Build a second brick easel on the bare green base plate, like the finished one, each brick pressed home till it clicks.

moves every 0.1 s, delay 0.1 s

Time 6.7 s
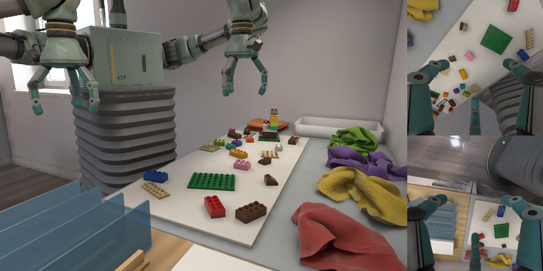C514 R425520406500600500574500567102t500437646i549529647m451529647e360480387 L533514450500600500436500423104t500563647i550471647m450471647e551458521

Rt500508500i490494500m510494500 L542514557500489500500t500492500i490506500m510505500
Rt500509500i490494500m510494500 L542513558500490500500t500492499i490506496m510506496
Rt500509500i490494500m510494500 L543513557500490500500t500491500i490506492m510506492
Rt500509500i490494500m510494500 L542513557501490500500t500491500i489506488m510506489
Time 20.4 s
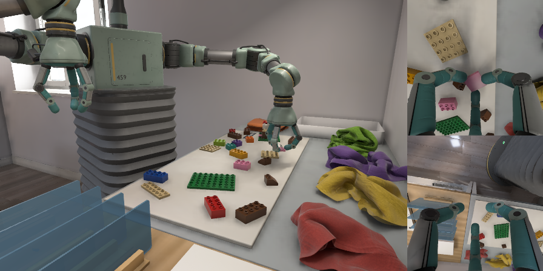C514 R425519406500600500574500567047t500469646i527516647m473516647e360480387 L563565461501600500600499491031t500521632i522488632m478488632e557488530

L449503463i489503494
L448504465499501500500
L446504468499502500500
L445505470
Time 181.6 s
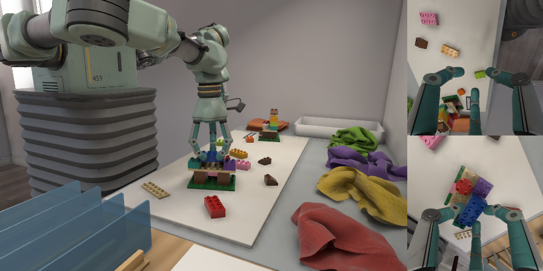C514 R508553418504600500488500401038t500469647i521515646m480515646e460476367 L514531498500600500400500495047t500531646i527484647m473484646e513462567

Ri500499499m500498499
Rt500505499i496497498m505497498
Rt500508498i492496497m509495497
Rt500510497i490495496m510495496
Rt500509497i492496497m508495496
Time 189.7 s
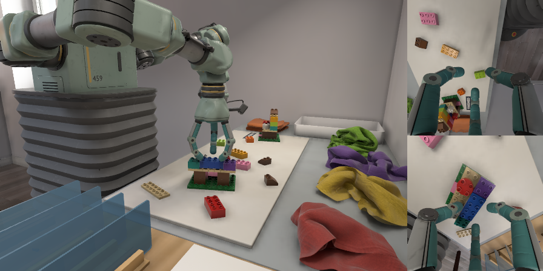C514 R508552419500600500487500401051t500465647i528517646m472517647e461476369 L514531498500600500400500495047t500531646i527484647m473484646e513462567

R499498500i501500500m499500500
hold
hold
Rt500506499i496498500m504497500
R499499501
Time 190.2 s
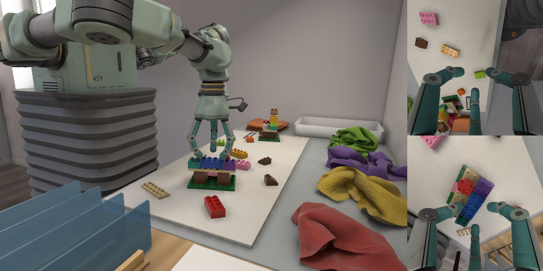C514 R508551419500600500487500401051t500466647i528517646m471517647e461475369 L514531498500600500400500495047t500531646i527484647m473484646e513462567

R499499503t500506500i496498500
R499499504t500504500i496497500m504498500
R499499505t500504500m504498500
R500499505t500505500i497497500m504498500
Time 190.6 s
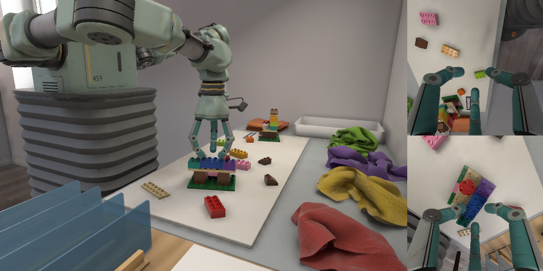C514 R508551420500600500487500401039t500473646i524514646m476514647e462475370 L514531498500600500400500495047t500531646i527484647m473484646e513462567

R500499504t500504500i496498500m504498500
R499499503t500504500i496498500m504498500
Rt500505500i496498500m504498500
Ri496498500m504497500
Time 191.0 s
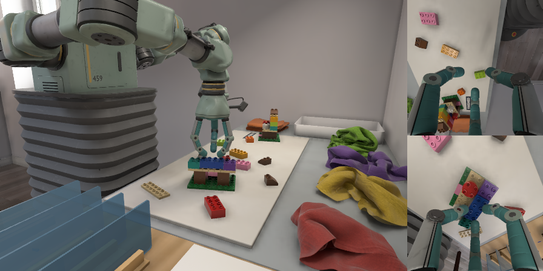C514 R508552422500600500486500401029t500478646i520512646m480511647e463476371 L514531498500600500400500495047t500531646i527484647m473484646e513462567

Rt500504500i496498500m504497500
Rt500505500i496498500m504497500
Ri496498500m505498500
Rt500505500i496498500m505498500
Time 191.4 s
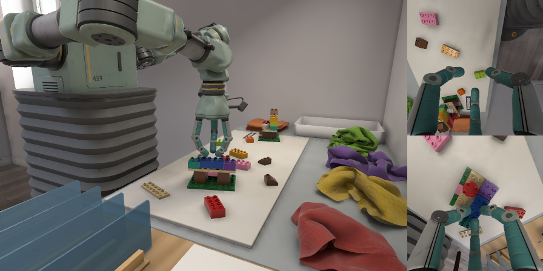C514 R508552422500600500487500401017t500485646i515509646m485508647e463476371 L514531498500600500400500495047t500531646i527484647m473484646e513462567

R499500500t500505500i496497500m505498500
R499502500t500505500i496497500m505497500
R499503500t500505500i496497500m505497500
R498504499t500505500i496498500m505497500
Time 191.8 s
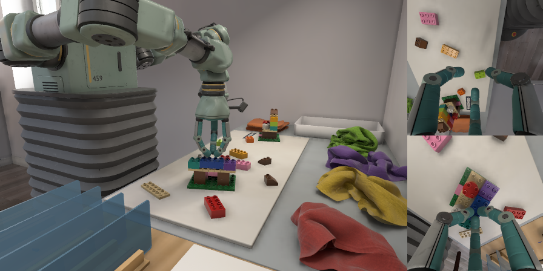C514 R508552422500600500487500401006t500490646i511506647m491505647e463476371 L514531498500600500400500495047t500531646i527484647m473484646e513462567

R498507499t500505500i496498500m505497500
R497510499t500504500i495498500
R497513499i496497500
R497517499t500502499i500499500m502498499 L499499499
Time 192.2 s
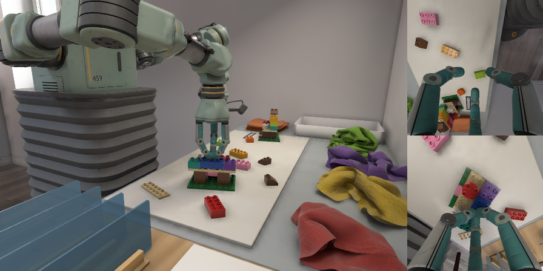C514 R508554422501600500487500401000t500493648i506505647m494505648e463477371 L514531498500600500400500495047t500531646i527484647m473484646e513462567

R496519499t500512493i488491491m515490489
R496521499t500522485i476484480m527483477
Rt500530478i468481470m534480467
R497519498m533480468
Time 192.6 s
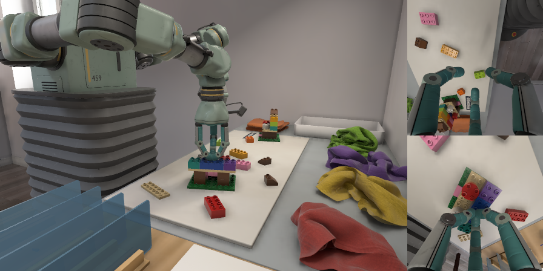C514 R508555422501600500487500401000t500494647i505505645m496504646e463478371 L514531498500600500400500495047t500531646i527484647m473484646e513462567

hold
Ri469480471
hold
R497516498t500528480i470481472m532480469
R498505499t500517487i480486483m521486481 L501501496500501500500
R498494499t500494497i503500497m497500496 L503503491500503500500
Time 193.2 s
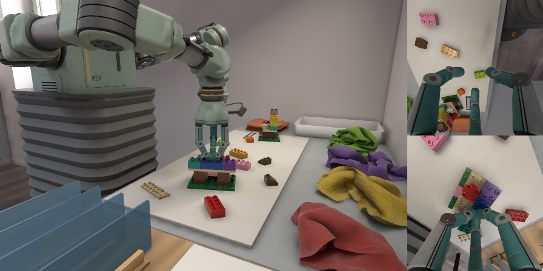C514 R508555422501600500487500401000t500494647i505505645m496504646e463478371 L514531498500600500400500495047t500531646i527484647m473484646e513462567

R496488497t500482500i520510502m479511501 L506507483500506500500
R492483495t500477501i521511503m477512502 L507510476500509500500
R481479488t500481502m481511503 L509514469500512500500
R471477481 L511518465500514500500
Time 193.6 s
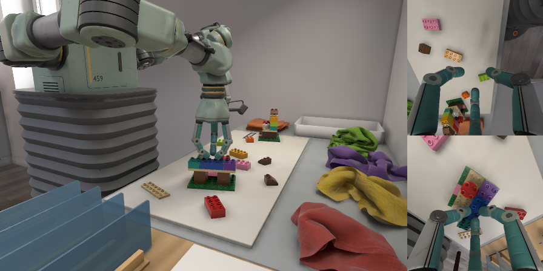C514 R507552421500600500487500401034t500475646i522513646m479512646e461475369 L517535492500600500400500503047t500531646i527484647m473484646e518462558

R462474472 L513523462500514500500
R456473466i502501500 L514525461499514499500e517508456
R453474463 L514528461499514499500
R451475462 L514528462499514499500
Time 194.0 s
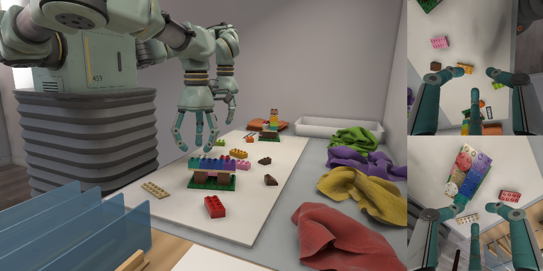C514 R494543411500600500487500401046t500469647i527515647m473516647e448468356 L522543478500600500402500520047t500531646i527484647m473484646e524464543

R449478462 L513530464500514500500
R449480461 L513531465500514500500
R448483461 L512530468500513500500
R449486461 L510528471499511499500
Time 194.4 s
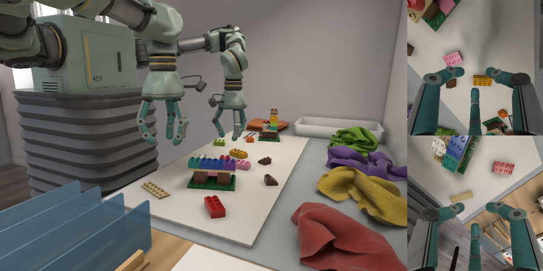C514 R476535396500600500487500401047t500469647i527516647m473516647e427463343 L527555465499600501407499537047t500531646i527484647m473484646e528471528

R452489464 L508523477499509499500
R456492468 L506519482499507499500
R463495474 L505513488500505500500
R471497479 L503508492500503500500
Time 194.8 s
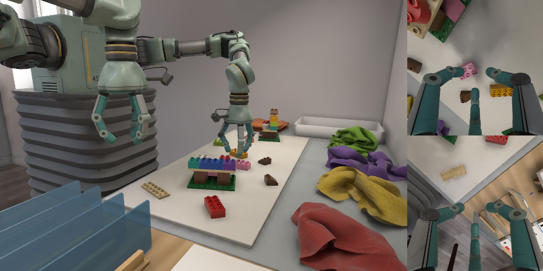C514 R459532383500600500487500401047t500469647i527516647m473516647e405463336 L530563456500600500412500548047t500531646i527484647m473484646e529476520

R480498485
R487498491 L500501499
hold
hold
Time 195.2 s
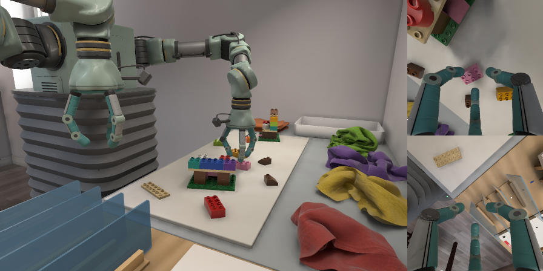C514 R452532378500600500487500401047t500469647i527516647m473516647e397464334 L531565454500600501413500549047t500531646i527484647m473484646e529477518

hold
R500499501
hold
L499498502
R500498502 L500498503
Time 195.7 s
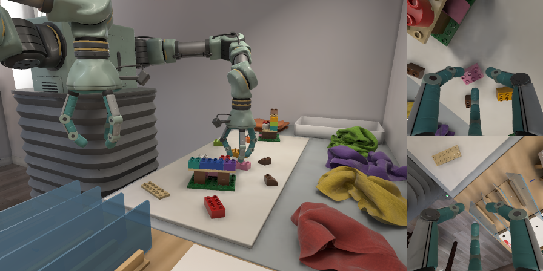C514 R452532378500600500487500401047t500469647i527516647m473516647e397464334 L531565454500600500413500549047t500531646i527484647m473484646e529477518

L500499503
hold
R500499501
hold
hold
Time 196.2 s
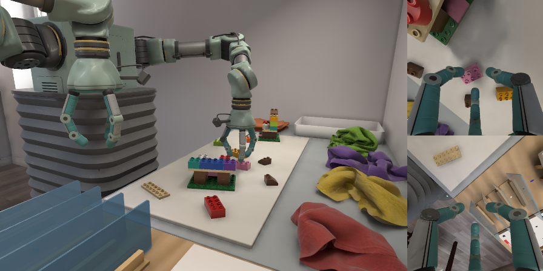C514 R452531378500600500487500401047t500469647i527516647m473516647e398464334 L531565455500600500413500549047t500531646i527484647m473484646e529477519

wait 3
L499501501
L499505501
L499509501
L499512501499501499500
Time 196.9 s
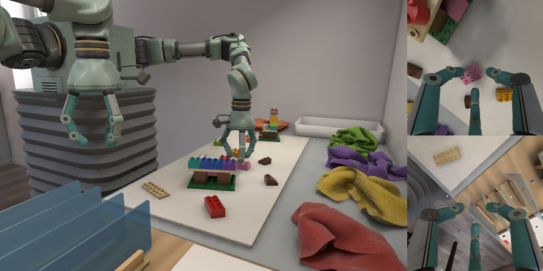C514 R452531378500600500487500401047t500469647i527516647m473516647e398464334 L531567455500600500413500549047t500531646i527484647m473484646e529478519

L499511501
L499509501
L500504501500500500500
hold
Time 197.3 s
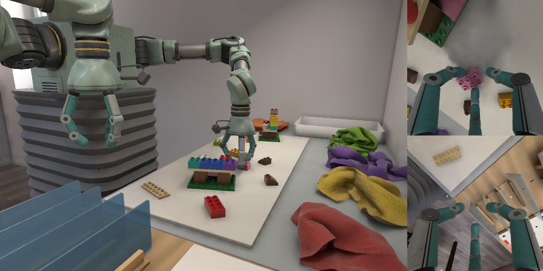C514 R452531378500600500487500401047t500469647i527516647m473516647e398464334 L531571455500600500413500550047t500531646i527484647m473484646e529480518

hold
L499499501
hold
Lt500496500i496502500m503502500
Lt500490500m509505500
Lt500496500i496503500
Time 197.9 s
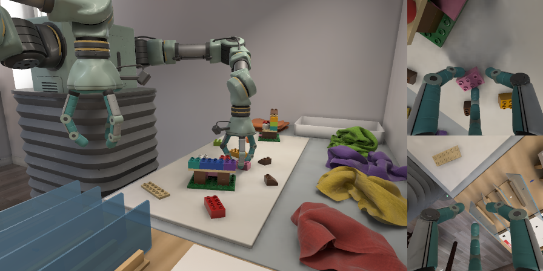C514 R452531378500600500487500401047t500469647i527516647m473516647e398464334 L531571455500600500413500550040t500527646i525486647m476486646e529480518

Lt500495500i496503500m504502500
Lt500499500i499501500
Lt500495498i493503497m506503497
Lt500490496i486507494m513507494
Lt500485494i480511490m520511490
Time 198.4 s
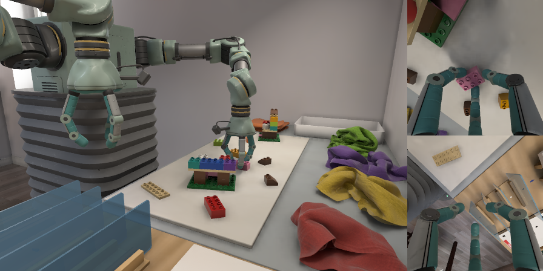C514 R452531378500600500487500401047t500469647i527516647m473516647e398464334 L531571455500600500413500550032t500522646i523488646m479489646e529480518

L499498501t500487494i480510490m520510490
L499494500
L498488498500499500500
L495481492500497500500t500489495
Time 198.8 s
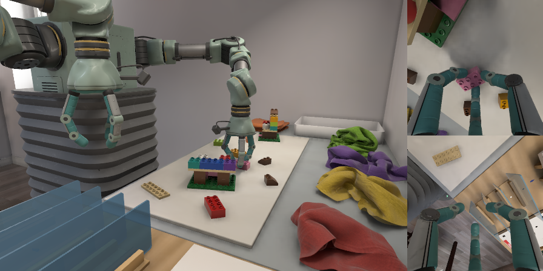C514 R452531378500600500487500401047t500469647i527516647m473516647e398464334 L531570455500600500413500550029t500519645i522488646m480490646e529480518

L492475485500495500500
L488470476500492500500
L485467469500490499500
L483465465500489499500
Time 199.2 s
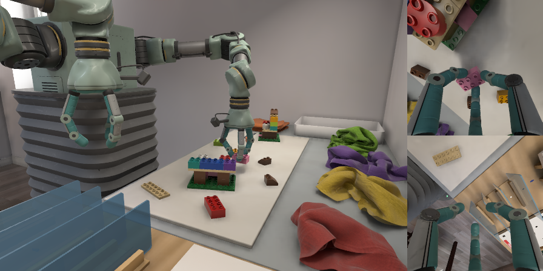C514 R452531378500600500487500401047t500469647i527516647m473516647e398464334 L528561448501600500410500543029t500519645i522488646m480490646e529474512

L483466464500489500500
L483473464499488500500
L482481464499488500500
L483490465499489499500
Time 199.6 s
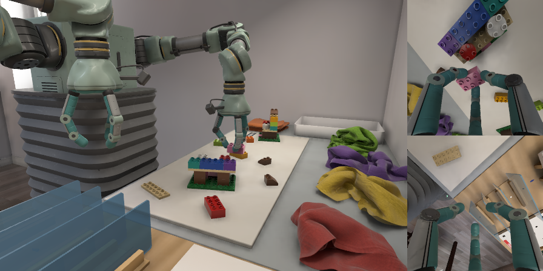C514 R452532378500600500487500401047t500469647i527516647m473516647e398464334 L522550435501600500405501530029t500519645i522488646m480490646e526469500

L484495468500490499500
L487500473500491500500
L489502479499493500500i480509490m520508490
L493504487499495500500
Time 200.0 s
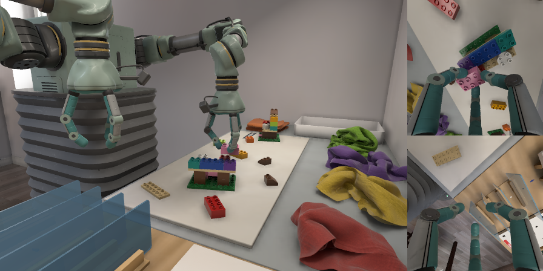C514 R452532377500600500487500401047t500469647i527516647m473516647e398464334 L517549423502600500402502518029t500519645i522488646m480490646e523470489

L495504493
hold
hold
hold
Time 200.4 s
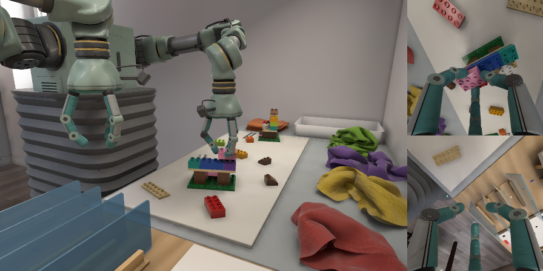C514 R452531378500600500487500401047t500469647i527516647m473516647e398464334 L516551420502600500401502514029t500519645i522488646m480489646e523471487

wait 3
L499501503500501499500
L499503504
L499503503500501499500
Li479508490
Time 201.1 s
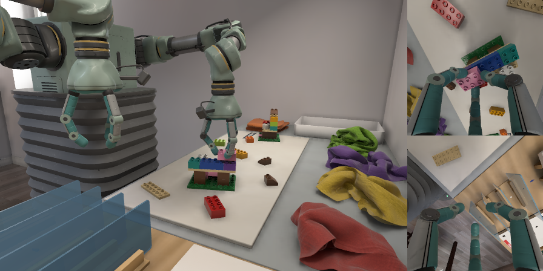C514 R452532378500600500487500401047t500469647i527516647m473516647e398464334 L516552420503600500401503515029t500519645i522488646m480489646e523471488

L500500501
L500500502
L499501502
L499502502
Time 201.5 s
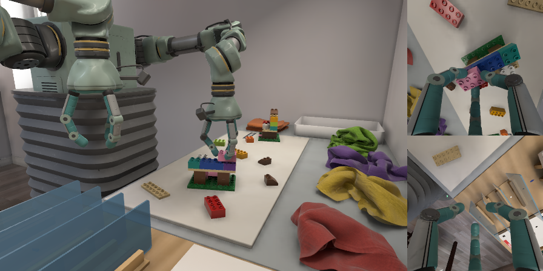C514 R452532378500600500487500401047t500469647i527516647m473516647e398464334 L516552420503600500401503516029t500519645i522488646m480489646e523472488

L499503501
L499503501
hold
hold
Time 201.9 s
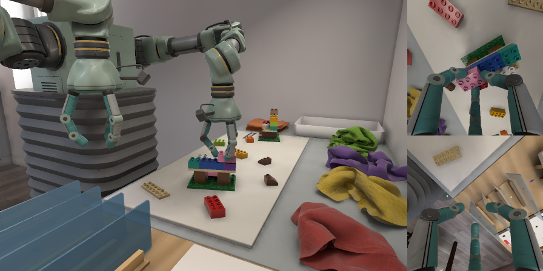C514 R452531378500600500487500401047t500469647i527516647m473516647e398464334 L516553420503600499401503516029t500519645i522488646m480489646e523472487

L500500501t500492497i484506494m516506493
L500499501t500497499i494502498m506502498
L500498501t500501500i501500500m499500500
Lt500502500i502499500m498499500
L500493502500500501500t500503500i502498500m498498500
L499488502t500503500i503498500m498498500
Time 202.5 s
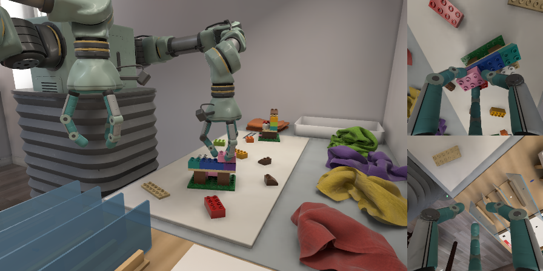C514 R452532378500600500487500401047t500469647i527516647m473516647e398464334 L516553420502600500401502516034t500522645i524487646m478488646e523472487

L500482501500500502500m498498500
L499482501t500504500i501499500m498499500
L500486501t500504501m498499500
L499493502500500501500t500504501m498499500
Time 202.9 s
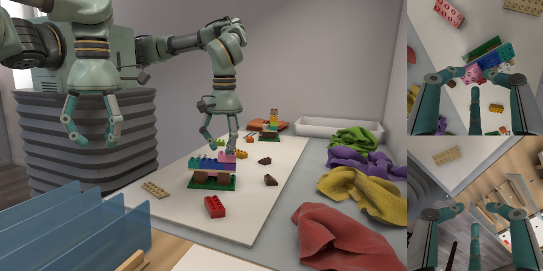C514 R452531378500600500487500401047t500469647i527516647m473516647e398464334 L516547420501600500401501516040t500526645i526486646m476486646e523469488

Lt500503501
hold
Lt500502500
Lt500497500i497501500m503501500
L500499501t500496500
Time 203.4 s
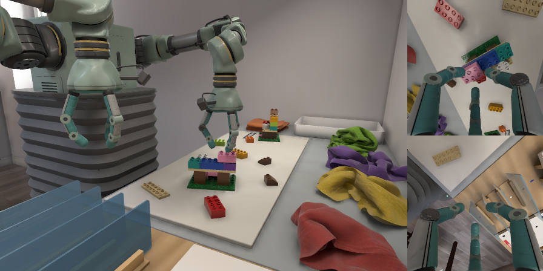C514 R452532378500600500487500401047t500469647i527516647m473516647e398464334 L516547420500600500401500516043t500529646i526485646m474486646e523469488

L501499501i496502500m503501500
L502499500t500496500i497502500m503502500
L503499500t500496500i497502500m503502500
L504498500t500496500i497502500m503502500
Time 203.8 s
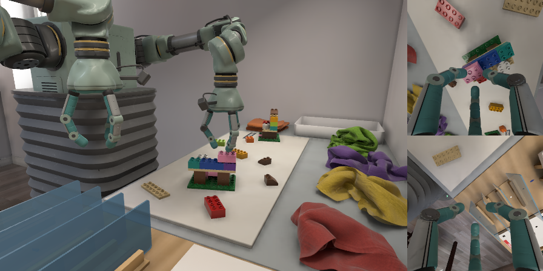C514 R452532378500600500487500401047t500469647i527516647m473516647e398464334 L516547420500600500401500516033t500523646i522488646m478488646e523469488

L504498500t500496500i497502500m503502500
L503498500t500496500i497502500m503502500
L502499501t500496500i497502500m503502500
Lt500496500i496502500m503502500
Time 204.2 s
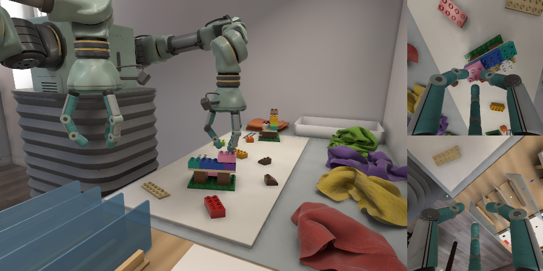C514 R452532378500600500487500401047t500469647i527516647m473516647e398464334 L518547420500600500401500516024t500518646i518490646m482490646e523469488

Lt500496500m503502500
Lt500496500i496502500m503502500
Lt500496500i496502500m504502500
L499500501t500496500
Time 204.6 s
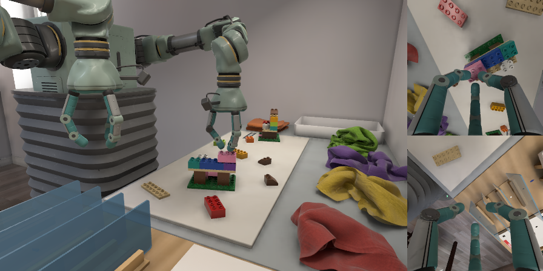C514 R452532378500600500487500401047t500469647i527516647m473516647e398464334 L518547420500600500401500516015t500513646i514492646m485492646e523469488

L499502501t500496500i496502500m504502500
L499503501t500496500i496502500m504502500
L500504502t500496500i496502500
L500506502t500496500i496502500m504502500
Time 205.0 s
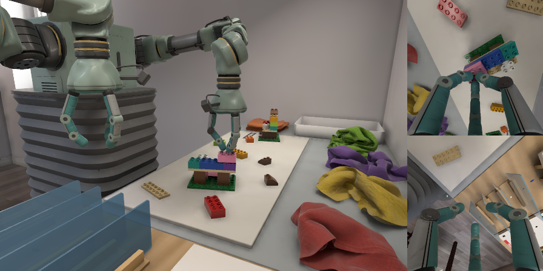C514 R452532378500600500487500401047t500469647i527516647m473516647e398464334 L518548420500600500401500516006t500509646i510494646m489494646e523470488

L499508503t500496500i496502500m504502500
L499510503t500497500i496502500m504502500
L499514504i496502501m503502501
L499516505m503502501
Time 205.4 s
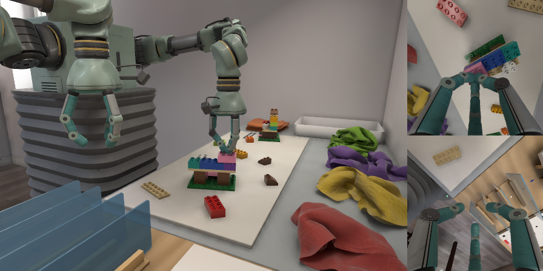C514 R452531378500600500487500401047t500469647i527516647m473516647e398464334 L518550420501600499401501516000t500507647i507496646m493496646e523471488

L499517505i499500500m501500500
Lt500494497i495502497m505502497
L498518505
hold
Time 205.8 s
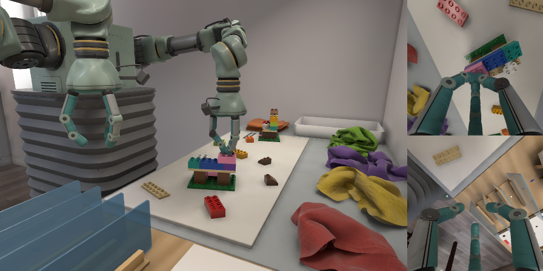C514 R452531378500600500487500401047t500469647i527516647m473516647e398464334 L518550420501600499401501516000t500507647i506497645m494497645e523471488

hold
Li496501500m503501500
L498514504t500495498i497501500
L499504503t500502499i503497501m497497501
L499495502t500516500i514491502m486491502
L501491506t500525500i521487502m479487502
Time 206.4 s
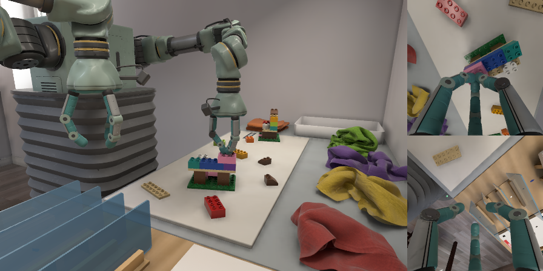C514 R452532378500600500487500401047t500469647i527516647m473516647e398464334 L518550420500600500401500516004t500510647i508495645m491495645e523471488

L503490512t500522500i521487502m479488502
L506492526500499500500t500514499i512493500m488493500
L509495538500498500500t500504499m495497500
L514498550500497500500t500501500i501500500m499500500
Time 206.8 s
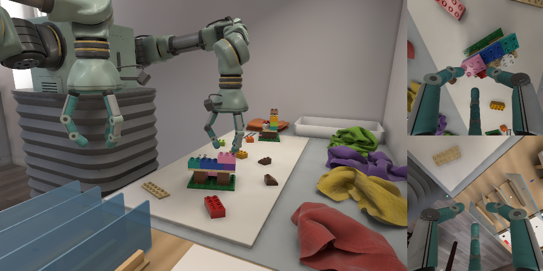C514 R452531378500600500487500401047t500469647i527516647m473516647e398464334 L520547427500600500401500515049t500533646i528484646m472484646e525468495

L517501558500497500500t500499500
L519502562500497500500
L518503563500497500500m501500500
L518503563500497500500
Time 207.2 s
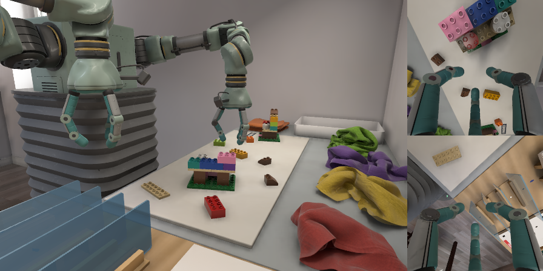C514 R452531378500600500487500401047t500469647i527516647m473516647e398464334 L527548448500600500401500511048t500532646i528484647m472484646e528468516

L517504562500497500500
L517505562501497500500
L518507562501497500500
L518508562501497500500
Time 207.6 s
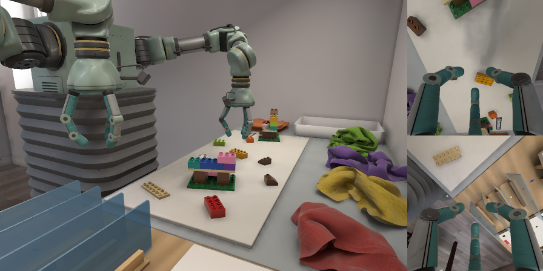C514 R452531378500600500487500401047t500469647i527516647m473516647e398464334 L534550471500600500400500507048t500532646i528484647m473484646e526468537

L518509562500497500500
L517509562500497500500
L518510562500497500500
L518511561500497500500
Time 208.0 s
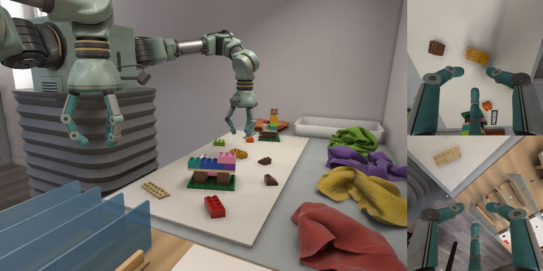C514 R452531378500600500487500401047t500469647i527516647m473516647e398464334 L540554493500600499400500504048t500532646i528484647m473484646e520471557

L518513561501497500500
L517514560501497499500
L517514559501497499500
L515514555
